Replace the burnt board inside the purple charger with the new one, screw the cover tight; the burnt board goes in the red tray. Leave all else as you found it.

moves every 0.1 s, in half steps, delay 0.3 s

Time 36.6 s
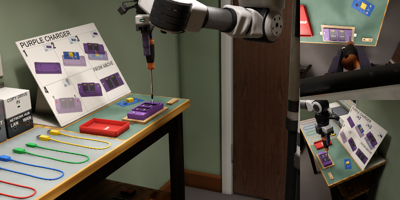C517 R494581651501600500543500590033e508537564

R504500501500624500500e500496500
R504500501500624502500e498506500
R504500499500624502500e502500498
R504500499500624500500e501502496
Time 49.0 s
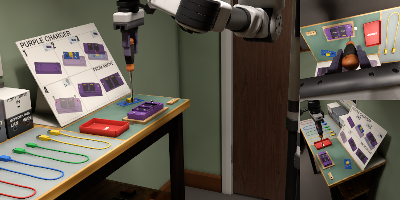C517 R480575625499600501446500416033e524536548

hold
R500502500
R506516497502500500500
R509530496
R508532497
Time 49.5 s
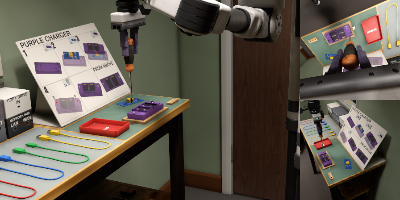C517 R480575625499600500440499420033e524537548

R504526499
R500522500
R500522500500492500500
R500514502500454500500
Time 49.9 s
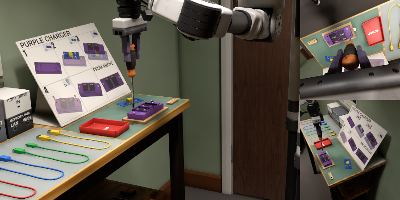C517 R481581624499600501440500420033e525540547

R501508504500412498500
R501508504500388498500
R499508504500384498500
R499508504500382498500
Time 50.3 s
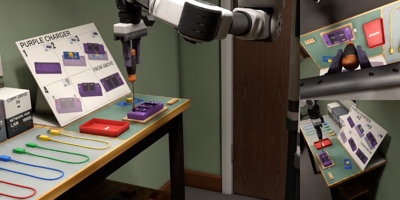C517 R481583625499600501458500409033e526539547

R497508505500382498500
R496508503500382498500e510456508
R496508503500382500500
R496506503500382500500e503486504
